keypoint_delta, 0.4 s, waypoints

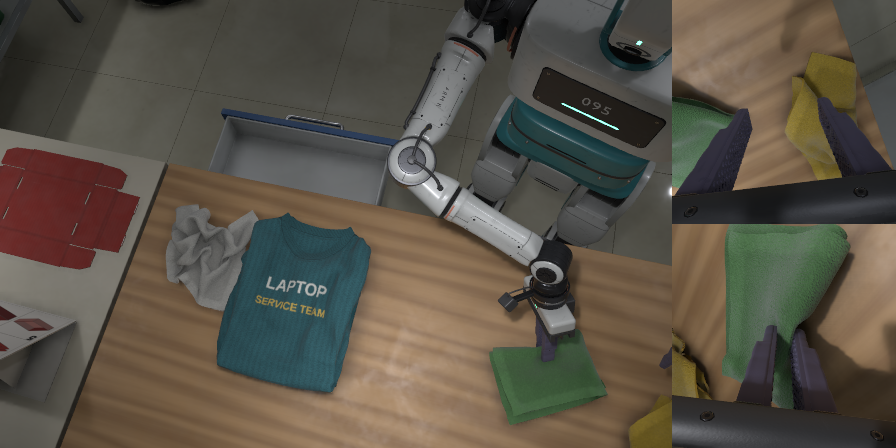R 304 1210 141, 11 87 -49, -18 50 85, 15. L 521 1098 85, 2 99 -14, 82 -9 -56, 68. Base. Camera 2072, -10 94 33, 99 10 0

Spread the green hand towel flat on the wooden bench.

R498443488496504507499496494 L500500500 B500500500
